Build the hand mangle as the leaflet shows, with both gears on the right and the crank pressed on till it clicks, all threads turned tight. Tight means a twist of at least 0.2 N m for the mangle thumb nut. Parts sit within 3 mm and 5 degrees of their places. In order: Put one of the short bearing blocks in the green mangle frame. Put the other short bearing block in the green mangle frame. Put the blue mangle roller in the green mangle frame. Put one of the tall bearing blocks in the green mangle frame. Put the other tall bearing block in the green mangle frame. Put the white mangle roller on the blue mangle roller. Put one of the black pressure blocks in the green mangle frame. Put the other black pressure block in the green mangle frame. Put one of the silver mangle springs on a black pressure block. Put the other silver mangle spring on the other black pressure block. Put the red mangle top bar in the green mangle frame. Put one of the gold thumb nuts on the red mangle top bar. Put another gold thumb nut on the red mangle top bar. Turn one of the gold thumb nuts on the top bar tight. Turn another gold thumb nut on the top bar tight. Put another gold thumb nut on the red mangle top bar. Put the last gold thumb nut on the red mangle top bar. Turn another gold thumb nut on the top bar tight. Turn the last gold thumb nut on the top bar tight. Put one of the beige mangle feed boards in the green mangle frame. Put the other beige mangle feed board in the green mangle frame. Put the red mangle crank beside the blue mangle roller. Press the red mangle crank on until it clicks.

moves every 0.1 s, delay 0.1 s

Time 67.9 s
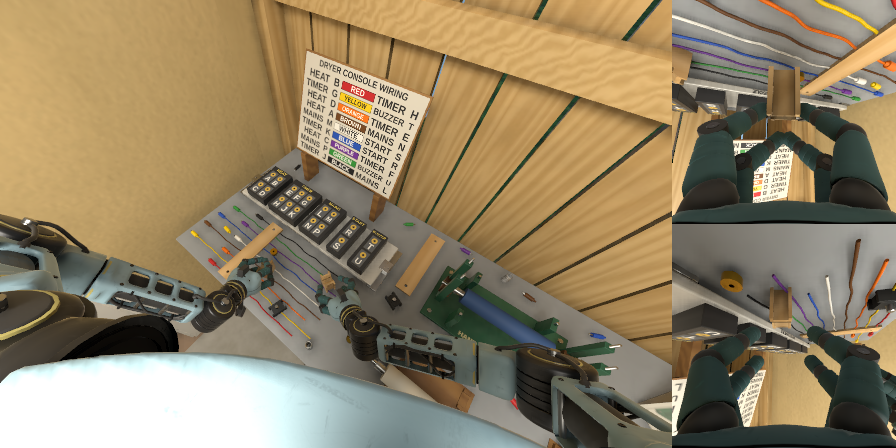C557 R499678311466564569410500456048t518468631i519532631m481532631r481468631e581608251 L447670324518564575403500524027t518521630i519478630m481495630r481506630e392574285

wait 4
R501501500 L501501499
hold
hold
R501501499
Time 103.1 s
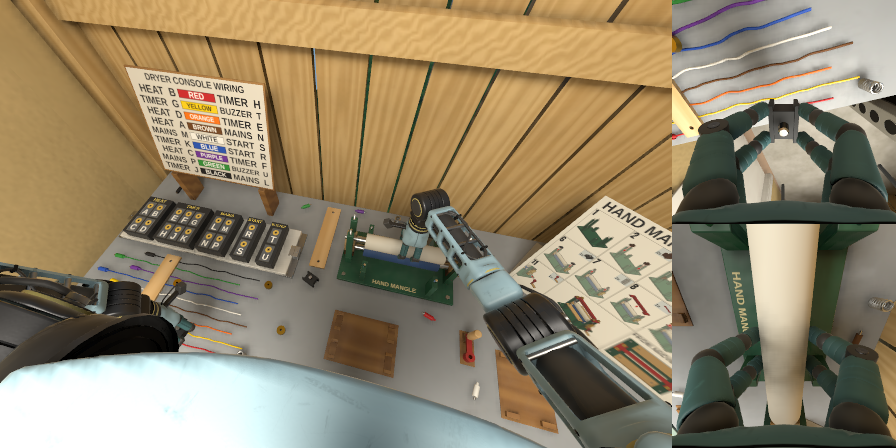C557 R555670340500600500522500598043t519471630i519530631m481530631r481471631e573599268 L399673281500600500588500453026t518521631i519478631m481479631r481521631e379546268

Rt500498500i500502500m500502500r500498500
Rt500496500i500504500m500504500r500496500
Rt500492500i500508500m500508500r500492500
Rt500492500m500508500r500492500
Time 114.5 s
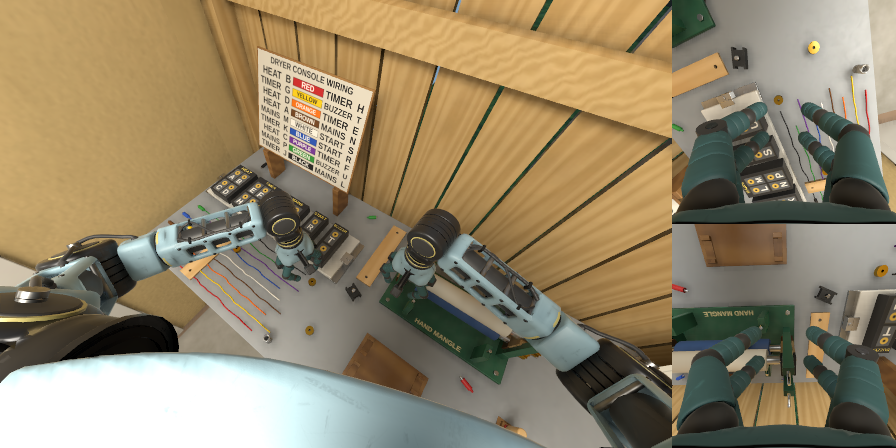C557 R542645305500600500420500560045t519469631i519531631m481531631r481469631e596600251 L479652316509599494417504444034t519525631i519475631m481475631r481525631e406592285

B503500512
hold
hold
R492514502500489500500 L487501484
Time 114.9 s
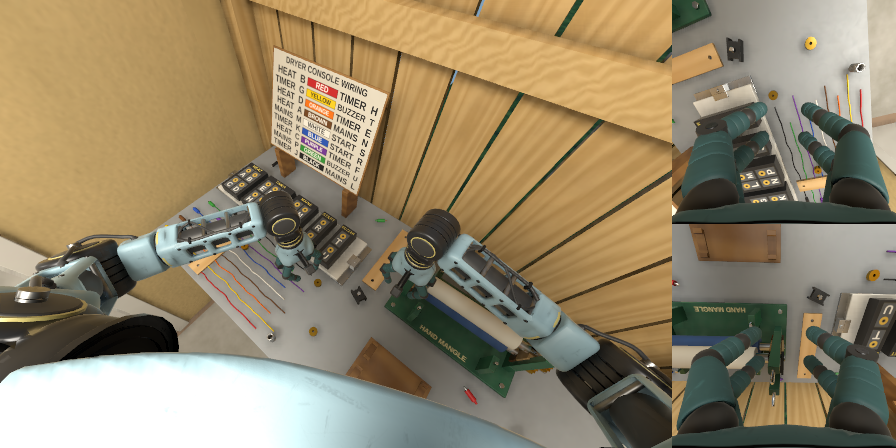C557 R542645305500600500420500560045t519469631i519531631m481531631r481469631e596600251 L479651316509599494417504444034t519525631i519475631m481475631r481525631e406592285

R484528505500477500500 L472502470500499500500
R475540508500465500500 L457508455500495500500
R472544508501461500500 L451515448499488499500
R471547508501458500500 L452529447497477499500
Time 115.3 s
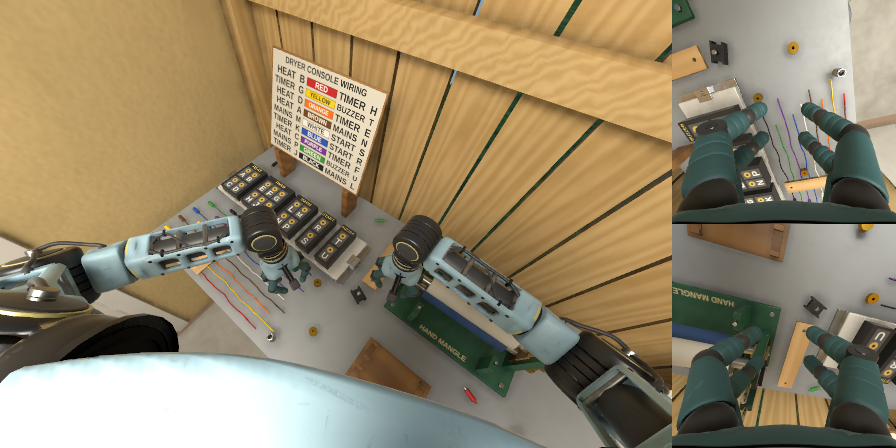C557 R535657307500600499405500530045t519469631i519531631m481531631r481469631e591601256 L467654304510599495421505439034t519525631i519475631m481475631r481525631e393584277

R471548509501458500500 L456542451496467498500
R471549509501457500500 L461552457495459498500
R472548510501458501500 L465555462495456498500
R474544509501462501500 L470551468496459498500
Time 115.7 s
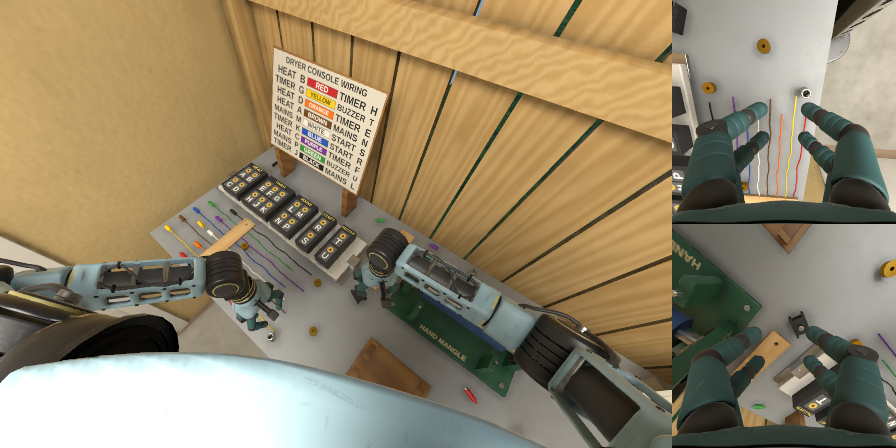C557 R525674311500600500402500480045t519469631i519531631m481531631r481469631e581602262 L453670288515599495454503411034t519525631i519475631m481475631r481525631e385575267

R478537507501468500500 L475543473497465499500
R486523504501479500500 L485527482498478499500
R493511501 L493513490499489500500
hold
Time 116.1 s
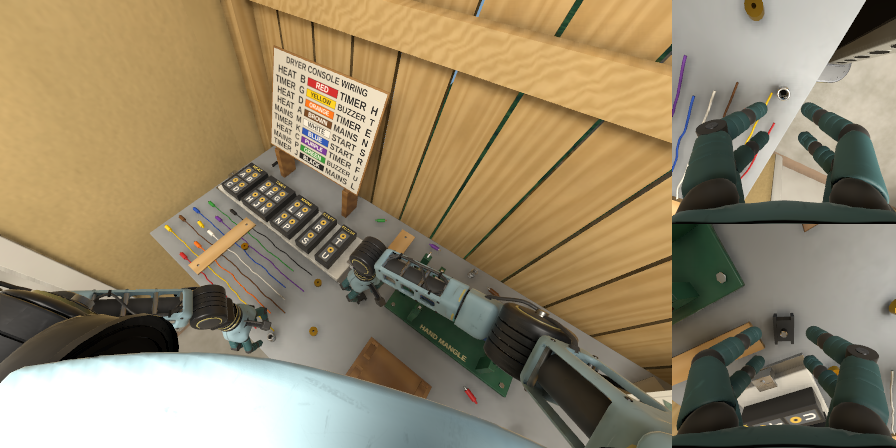C557 R519683313501600500412500452045t519469631i519531631m481531631r481469631e573602265 L447681281517598497485500401034t519525631i519475631m481475631r481525631e384576263

hold
hold
L500501500
hold
R501501500500499500500
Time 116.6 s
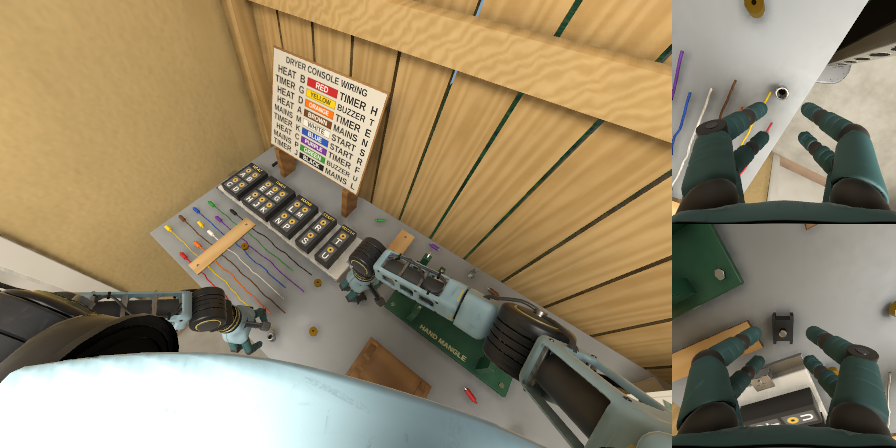C557 R519683313500600500412500452045t519469631i519531631m481531631r481469631e572602265 L447681281517599497485500401034t519525631i519475631m481475631r481525631e384576263

hold
hold
R500501499
hold
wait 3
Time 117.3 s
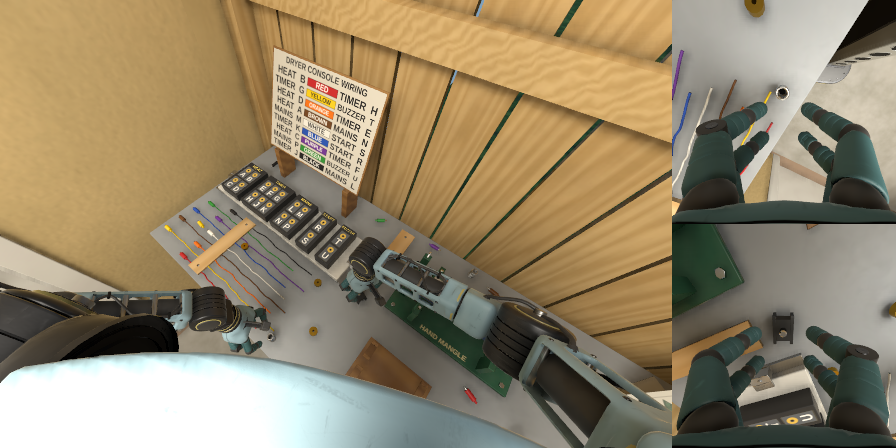C557 R519683313500600500413500451045t519469631i519531631m481531631r481469631e572602265 L447681281517599497485500401034t519525631i519475631m481475631r481525631e384576263

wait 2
R500511500500501500500
R501522501
R500530501500502500500
R501531501
R500527500500501501500
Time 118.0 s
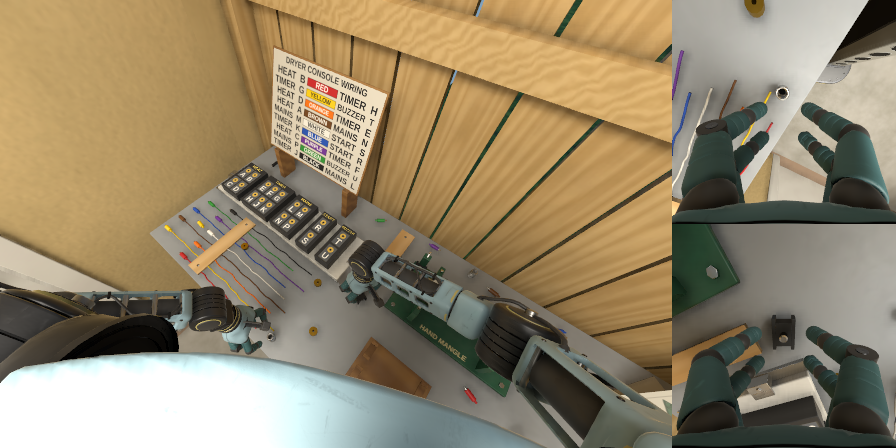C557 R519690313500600500412500452045t519469631i519531631m481531631r481469631e567603265 L447681281517599497485500401034t519525631i519475631m481475631r481525631e384576263

R500521500
R500513499
hold
hold
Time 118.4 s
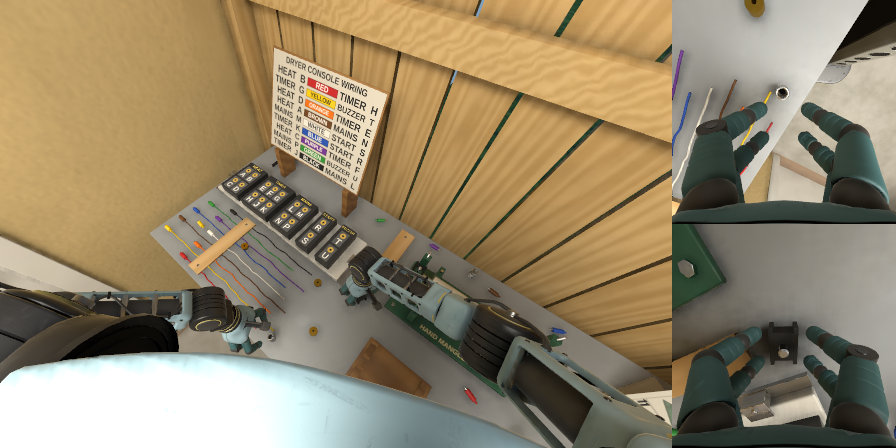C557 R519697314500600499412499453045t519469631i519531631m481531631r481469631e563603265 L447681281517599497485500401034t519525631i519475631m481475631r481525631e384576263

Rt500505500i500495500m500496500r500505500
hold
Rt500505500i500495500m500496500
Rt500505500i500495500m500496500r500505500
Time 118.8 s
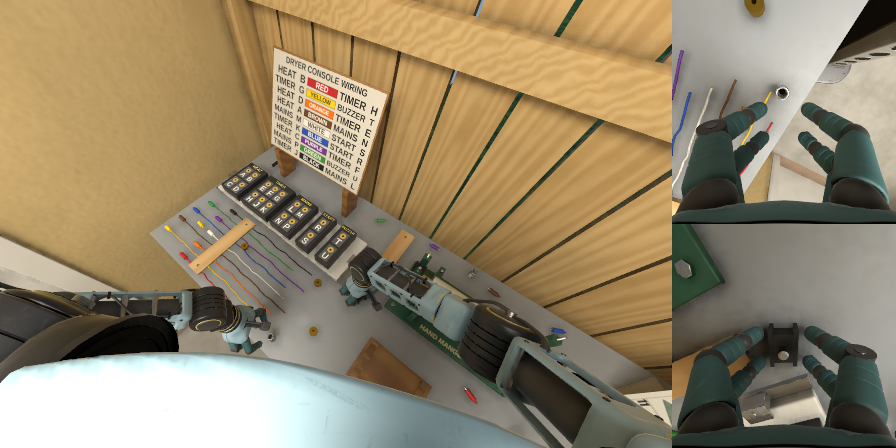C557 R519697314499600500412499453038t519473631i519527631m481528631r481473631e563603264 L447681281517599497485500401034t519525631i519475631m481475631r481525631e384576263

Rt500505500i500495500m500496500r500505500
Rt500505500i500495500m500496500r500505500
Rt500505500i500495500m500496500r500505500
Rt500499500i500500499m500496500r500505500
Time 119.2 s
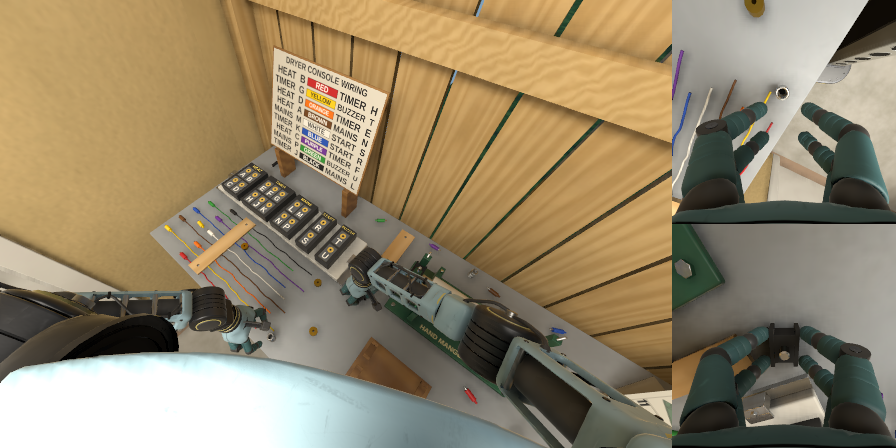C557 R519697314499600500412499453029t519478631i519523631m481524631r481477631e563603264 L447681281517599497485500401034t519525631i519475631m481475631r481525631e384576263

Rt500502499i500495498r500503499
Rt500507497i500487496m500490497r500510496
Rt500513496i500480494m500483494r500517494
Rt500514496i500479493m500481493r500519493
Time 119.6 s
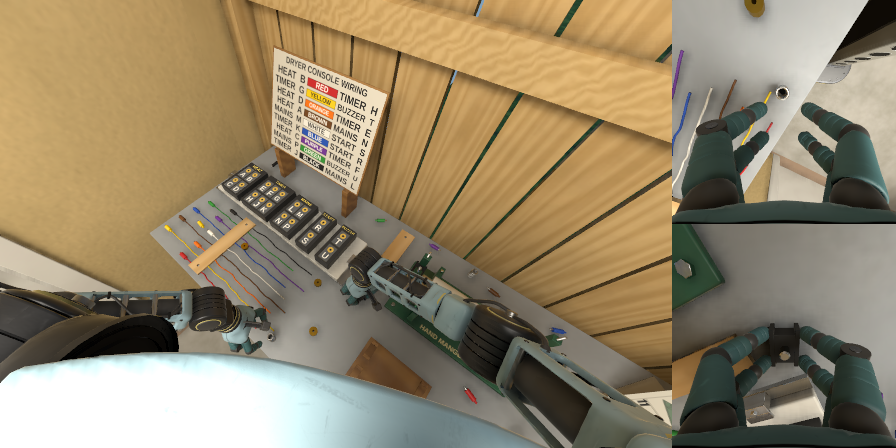C557 R519697314500600500412499453027t519479630i519522631m481523631r481479631e563603264 L447681281517599497485500401034t519525631i519475631m481475631r481525631e384576263

Rt500513496
hold
hold
L507504498502500513500
L513507498504500526500
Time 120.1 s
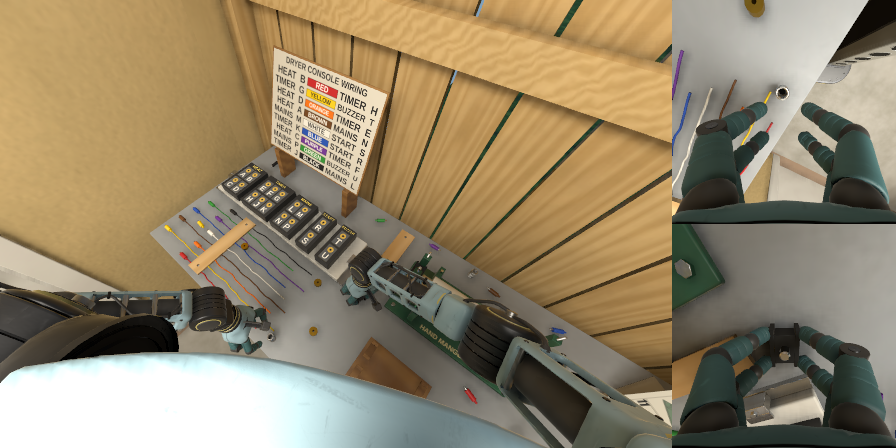C557 R519697314499600500412499453026t519479630i519522631m481522631r481479631e563603264 L447681281516599497485500401034t519525631i519475631m481475631r481525631e385578262

L519510498506500537500
L519510499508500542500e559572494
L518513499508500542500e569566499
L514516500508500538500
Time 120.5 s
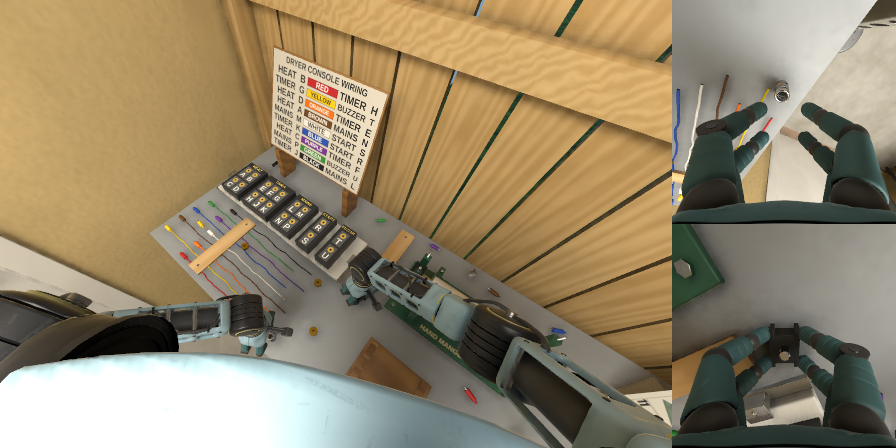C557 R519697314499600500412499453026t519479630i519522631m481522631r481479631e563603265 L451685281475597503485499401034t519525631i519475631m481475631r481525631e402600260

L506519500505500526500
L497519500503500514500t500494500i500506500m500504501r500496501
L494514500
Lt500494499m500504500r500496500
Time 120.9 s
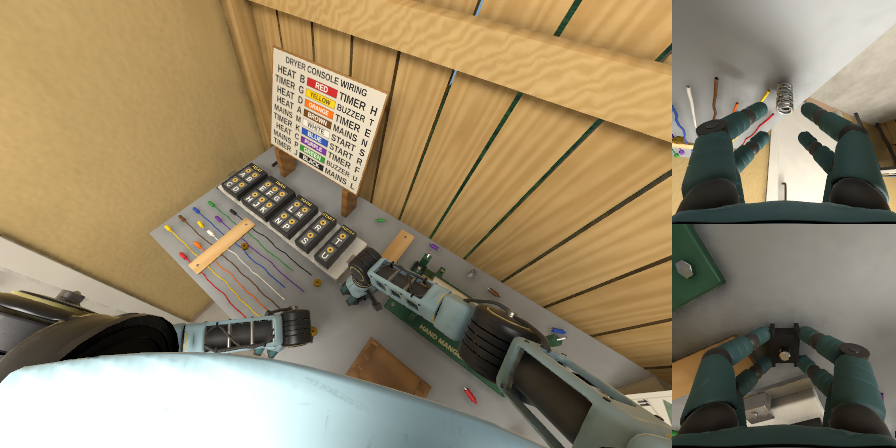C557 R519697314499600500412499453026t519479630i519522631m481522631r481479631e563603264 L451690281448585508485500401029t519523631i519477631m481476631r481523631e414609260

Lt500495500i500505500m500506500r500494500
Lt500498499i500503499m500503499r500497499
Lt500497499i500505498m500505498r500495498
Li500503499m500502499r500498499
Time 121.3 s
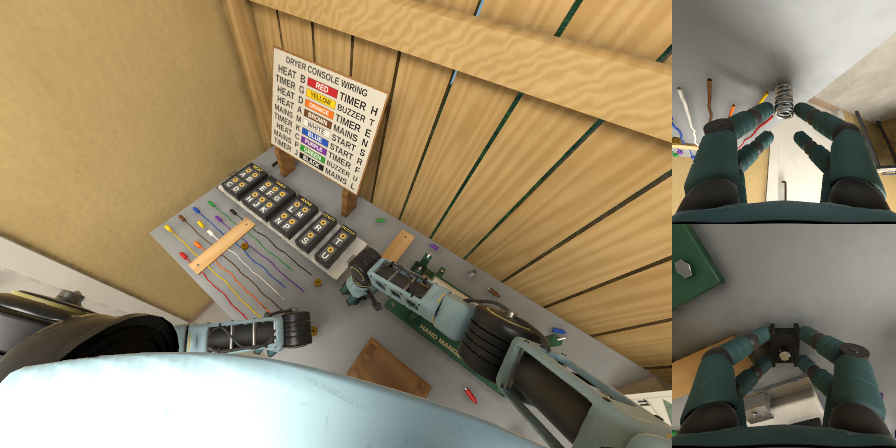C557 R519697314499600500412499453026t519479630i519522631m481522631r481479631e563603264 L451691281448585508485500401020t519518631i519482631m481481631r481518631e414609260

Lt500497499i500505499m500504499r500496499
hold
Li500504499
hold
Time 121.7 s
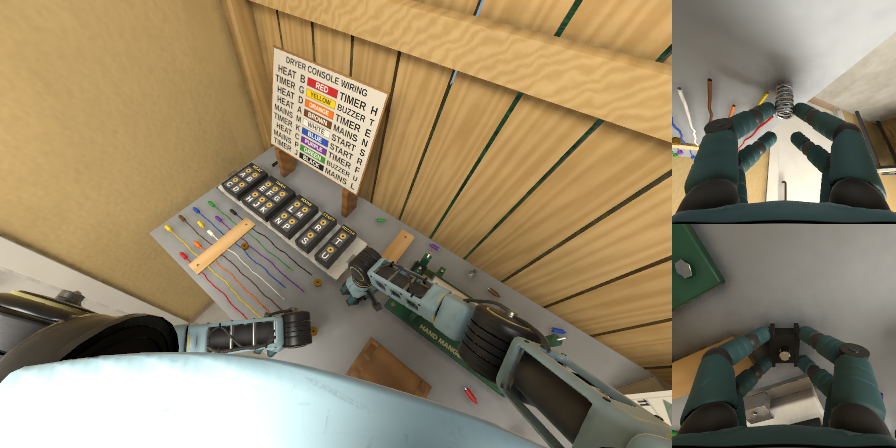C557 R519697314499600500412499453026t519479630i519522631m481522631r481479631e563603264 L451691281448585508485500401018t519517630i519483631m481485630r481514630e414609260

hold
R500488499 L500489499
R501476499 L499476500
R505468497500501500500 L494462501
R510468493500503500500 L487453504
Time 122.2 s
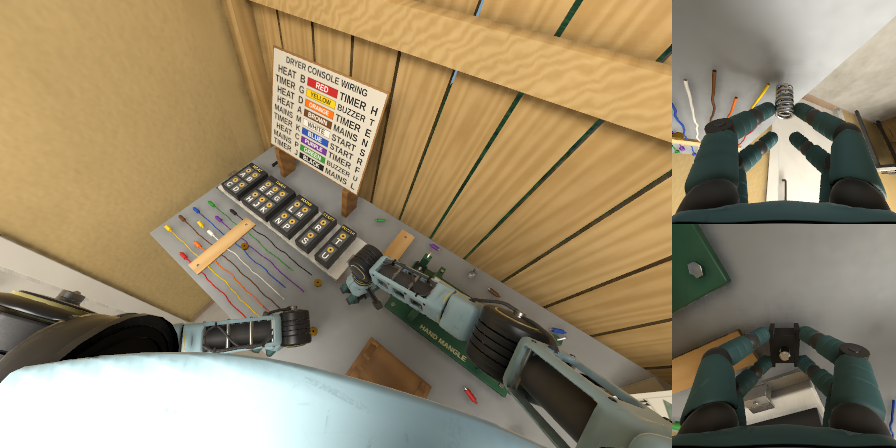C557 R519690313499600500412499453026t519479630i519522631m481522631r481479631e568603264 L450684281448585508485501401018t519517630i519483631m481486630r481514630e411607260

R518471487500506500500 L475446507
R526474482500510500500 L466447511
R538473473499514500500 L467470510
R548469466499518500500 L476497507
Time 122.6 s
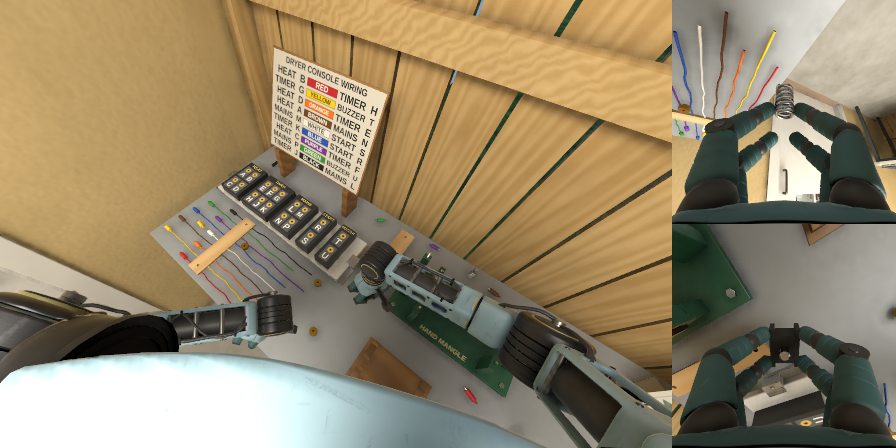C557 R527680308499600500407500462026t519479630i519522631m481522631r481479631e582602260 L441668285449586508485501401018t519517630i519483631m481486630r481514630e399597262

R557466461499521500500e563486463 L488510503
R561464459499522500500
R563464461499522499500
R565464465499522499500
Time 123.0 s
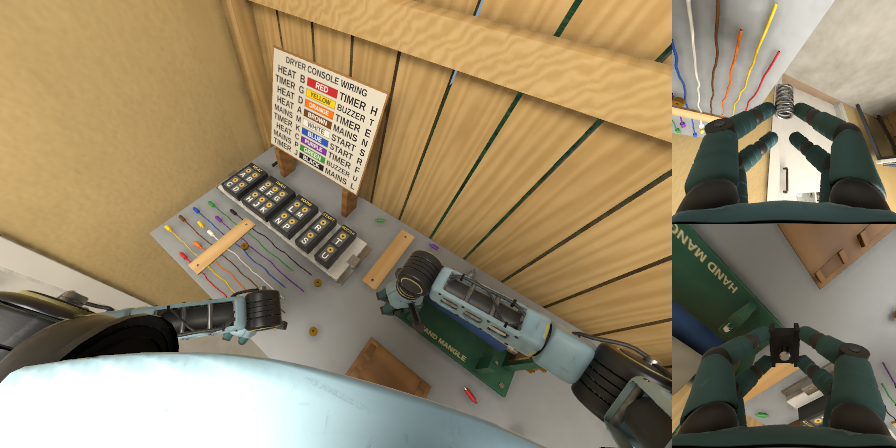C557 R547668295499600501401499486026t519479630i519522631m481522631r481479631e604597246 L438670286448585508485500401018t519517630i519483631m481486630r481514630e397596262

R568465471499522499500 L499501499
R571465476499521500500
R573466482499520500500
R574467485499519500500
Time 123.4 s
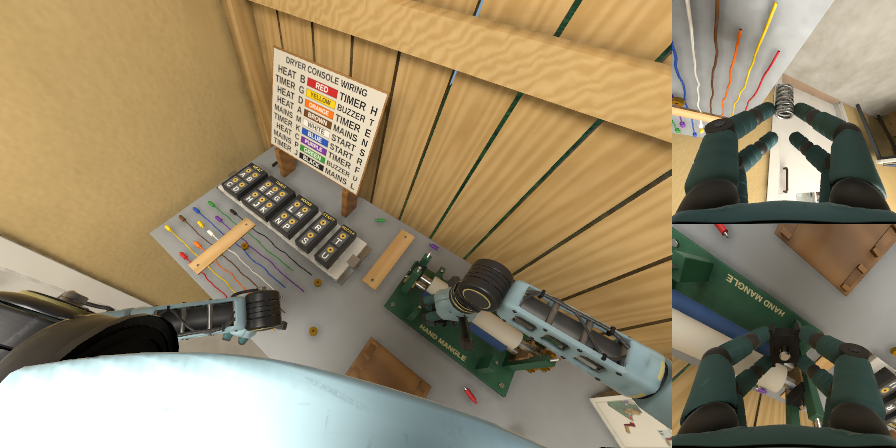C557 R571655287499600501401499512026t519479630i519522631m481522631r481479631e620582231 L437670286448585508485500401018t519517630i519483631m481486630r481514630e397596262

R575468487499519499500
R575469486499519499500
R574472481500521499500
R572475476500522500500
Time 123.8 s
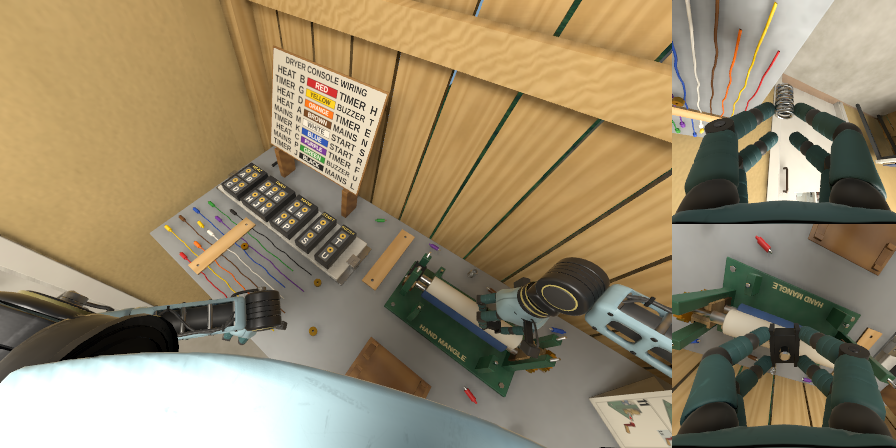C557 R597644282500600500406500534026t519479630i519522631m481522631r481479631e628561218 L437670286448585508485500401018t519517630i519483631m481486630r481514630e397596262

R567481470500522500500
R560486468500521499500
R547496471500518499500
R534507478499513499500
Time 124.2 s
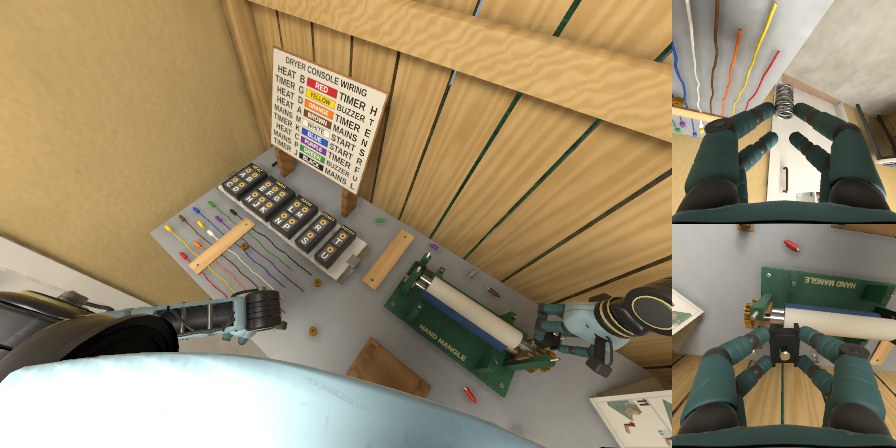C557 R619639273500600501418499557026t519479630i519522631m481522631r481479631e627542209 L437670286448585508485500401018t519517630i519483631m481486630r481514630e397596262

R519521487499507500500
R509530494
R502525498500501500500
hold
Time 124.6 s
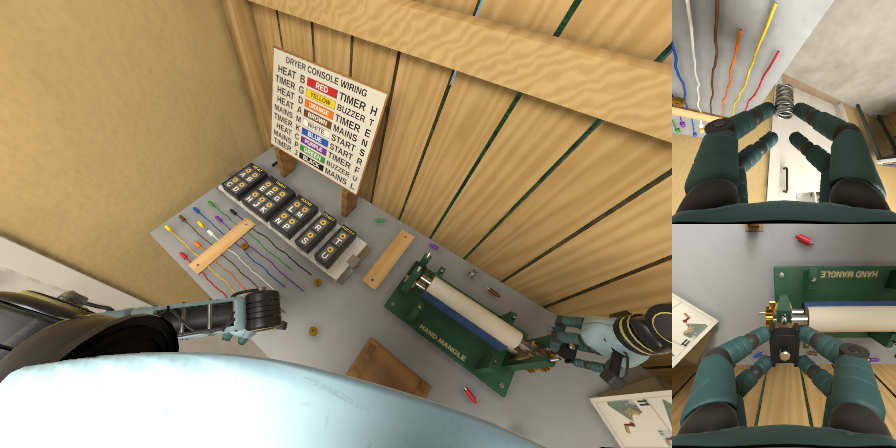C557 R624647270499600500422500562026t519479630i519522631m481522631r481479631e627544210 L437670286448585508485500401018t519517630i519483631m481486630r481514630e397596262

R499504499
hold
hold
hold
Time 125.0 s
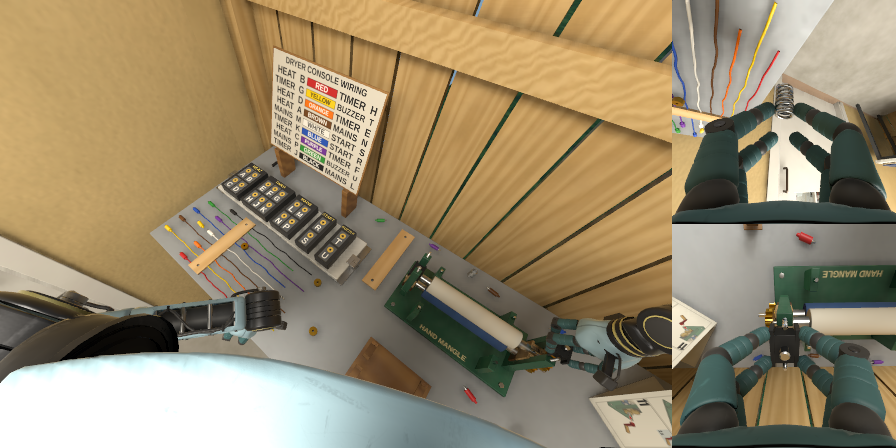C557 R624648269500600500422500562026t519479630i519522631m481522631r481479631e628545210 L437670286448585508485500401018t519517630i519483631m481486630r481514630e397596262

hold
R500501501 L500501500
L499501501
hold
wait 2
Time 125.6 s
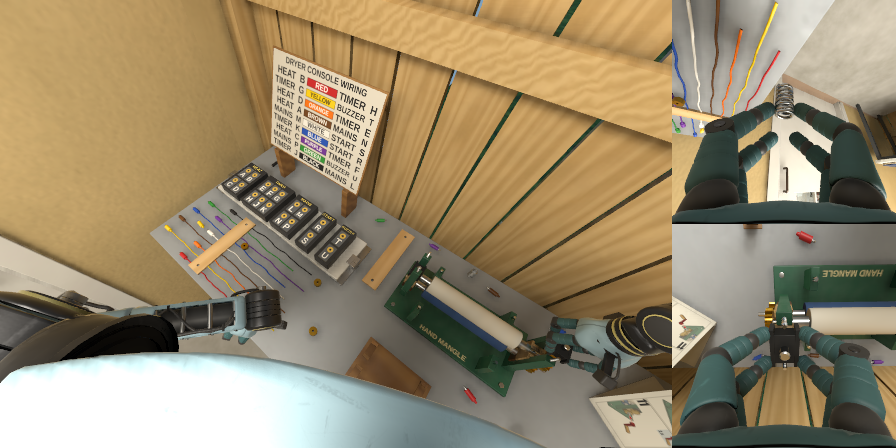C557 R624648270500600500422500562026t519479630i519522631m481522631r481479631e628545210 L437670286448585508485500401018t519517630i519483631m481486630r481514630e397596262

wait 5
R499501500
R499502500
R500504500501500501500
R500506499
R500506499501500501500t500512496i500481493m500481493
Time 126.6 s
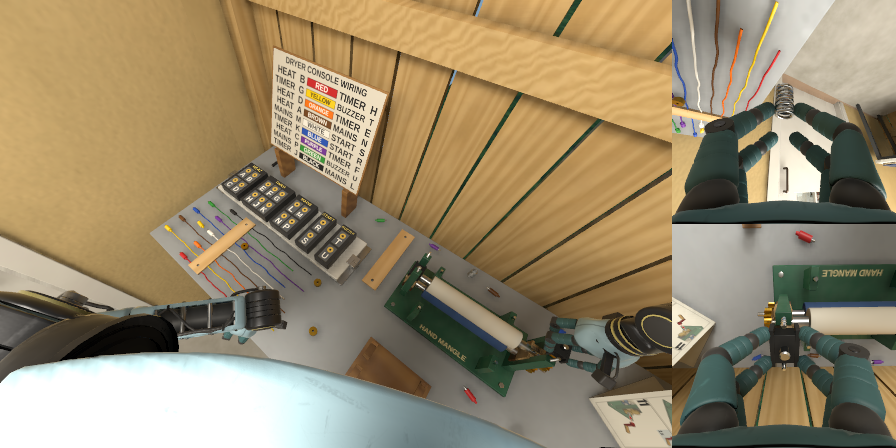C557 R624649270499600501422499562026t519479630i519522631m481522631r481479631e628546210 L437670286448585508485500401018t519517630i519483631m481486630r481514630e397596262

R499506499
R499506500
R499507500
R500506500
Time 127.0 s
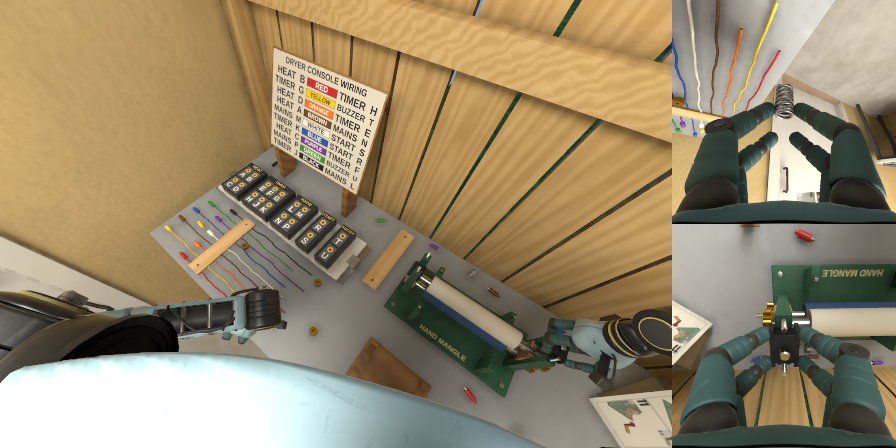C557 R624651270499600501422498562026t519479630i519522631m481522630r481479631e628547211 L437670286448585508485500401018t519517630i519483631m481486630r481514630e397596262

R500505499
hold
hold
hold
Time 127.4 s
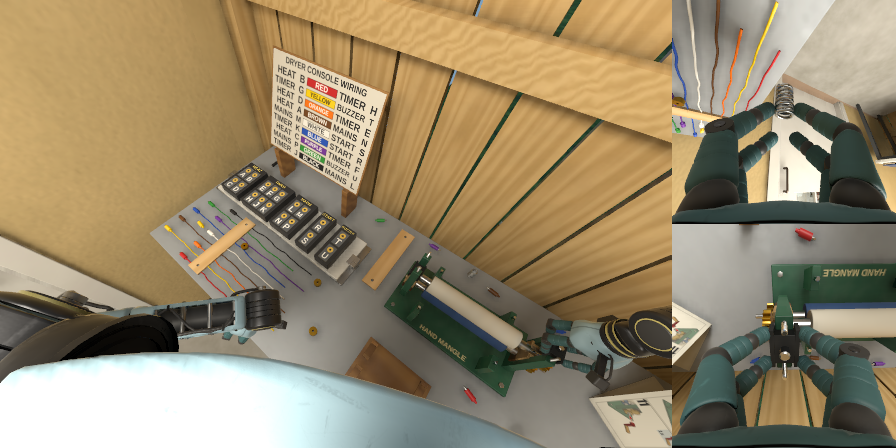C557 R624652270499600501422498562026t519479630i519522631m481522630r481479631e628548211 L437670286448585508485500401018t519517630i519483631m481486630r481514630e397596262

R499512500499500498500
R499523500497500497500
R498529501496500496500
R499526501497500496500
R499520500498500497500
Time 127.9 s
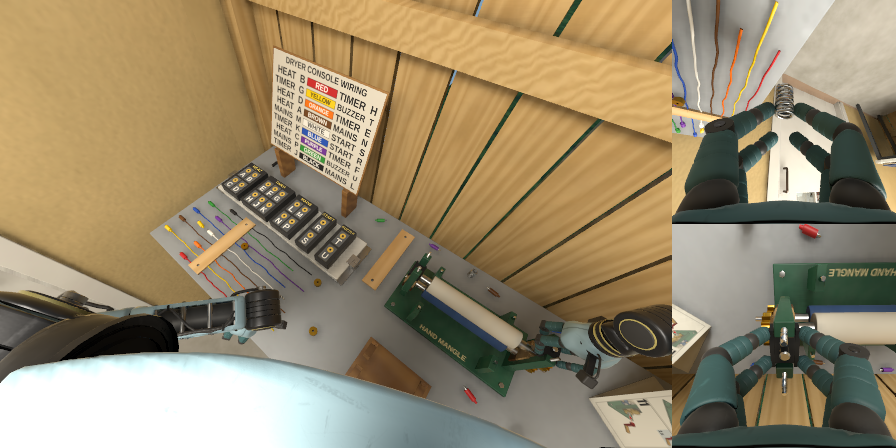C557 R624659270502600498422503562026t519479630i519522631m481522630r481479631e628555214 L437670286448585508485500401018t519517630i519483631m481486630r481514630e397596262

R499515499
R499509499
hold
hold
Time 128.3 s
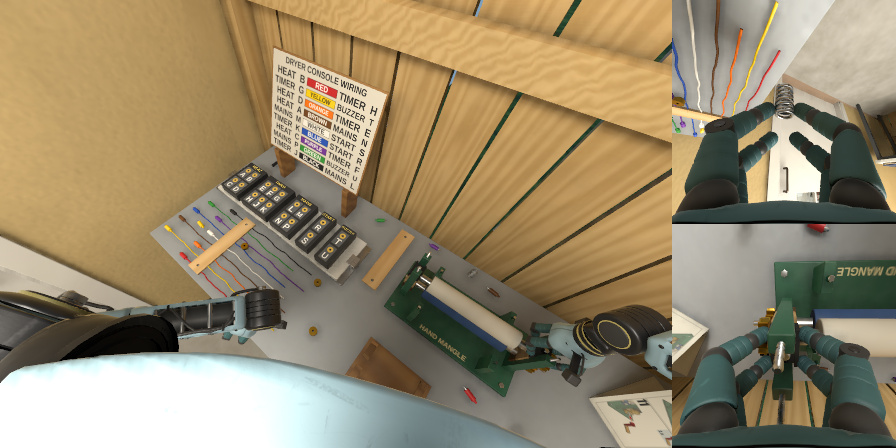C557 R624663270504600497422505562026t519479630i519522631m481522630r481479631e628558215 L437670286448585508485500401018t519517630i519483631m481486630r481514630e397596262

hold
Rt500509497i500485495m500485495r500514495
Rt500503499i500495499m500495499r500505499
Rt500499500i500501500m500501500r500499500
Rt500497500i500503500m500503500r500497500
Rt500495500i500505500m500505500r500495500
hold
Ri500502500m500502500
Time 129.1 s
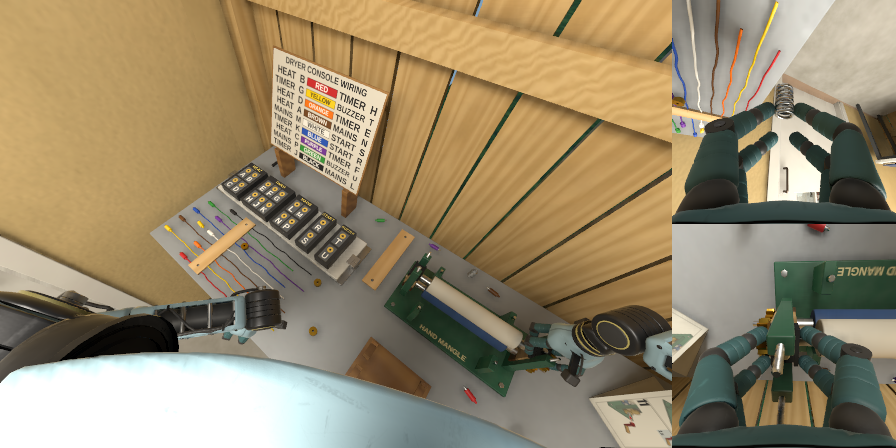C557 R624663270504600497422505562035t519475631i519526631m481526631r481475631e628558215 L437670286448585508485500401018t519517630i519483631m481486630r481514630e397596262

Rt500498500i500501500m500501500r500498500
R500498500 L503500500500501500500
R500483500i500501500 L518496504500508500500e510507507
R500463500i500499500 L536490509500516500500e520515512
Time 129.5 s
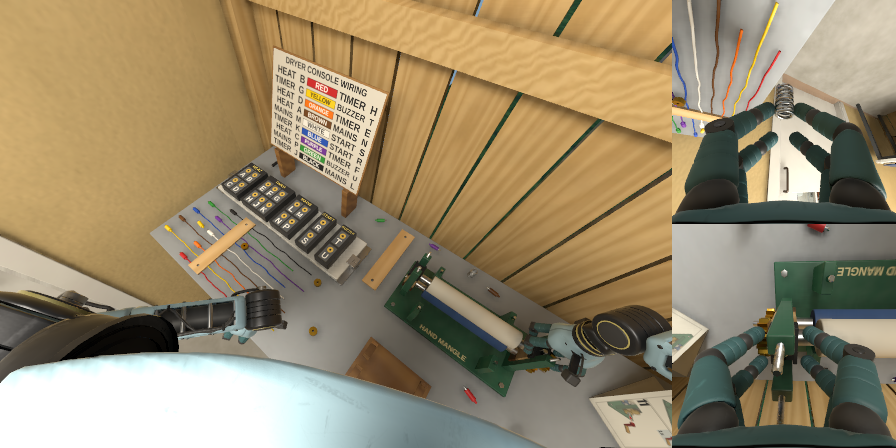C557 R624662270504600497422505562039t519472631i519527631m481527631r481473631e628557214 L439670286448585509483500401018t519517630i519483631m481486630r481514630e398597262

R499444500t500504500i500494499m500494499r500506499 L554484514500525500500
R499436504501500500500t500503500i500498500m500498500r500502500 L565480517500530500500
R497446523502500499500t500504500i500493499m500493499r500507499 L570477519500532500500
R495463547503500499500t500500501i500499500m500500501r500501500 L571477520500533500500
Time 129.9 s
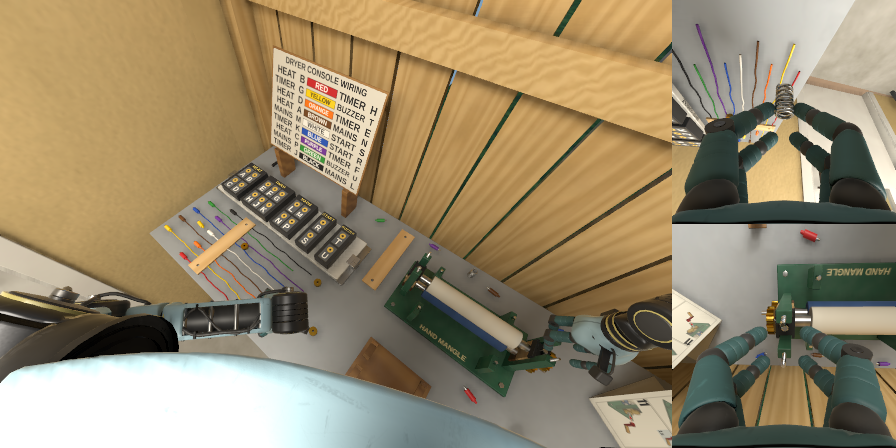C557 R624642272505600498422505562032t519476631i519524631m481524630r481476631e628545210 L460663293454585525452500412018t519517630i519483631m481486630r481514630e410605269

R493482566503500499500i500501501m500501501r500499501 L571477520500533500500
R493493575503500499500i500503501r500497501e500558541 L572478521500533500500
R492499576504500499500 L572478520500533499500e546502530
R491500576504500498500m500501500 L571477520500533499500
